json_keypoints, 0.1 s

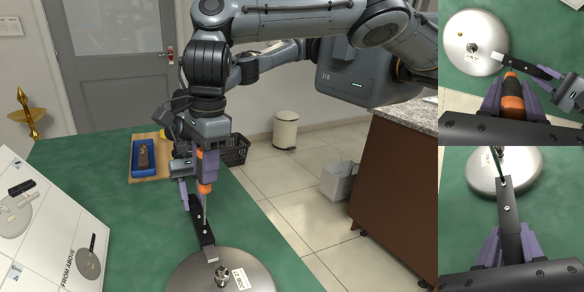R 665 131 54, 8 70 -71, 99 -11 0, 33. L 670 227 213, 5 0 -100, 9 -100 0, 30. Base. Camera 827 649 499, -36 -81 -45, -91 41 0
{"right": {"points": [655.9, 46.4, 139.4, 639.2, 133.5, 54.4, 691.4, 127.7, 54.5]}, "left": {"points": [664.3, 227.2, 333.0, 672.3, 202.5, 213.3, 668.0, 252.0, 213.1]}, "base": [0.0, 0.0, 0.000]}

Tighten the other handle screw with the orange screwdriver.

{"right": {"points": [656.1, 47.0, 139.4, 655.3, 132.4, 54.5, 675.9, 130.1, 54.6]}, "left": {"points": [664.6, 229.0, 333.1, 675.5, 220.1, 213.5, 665.0, 237.3, 212.9]}, "base": [0.0, -0.1, 0.000]}
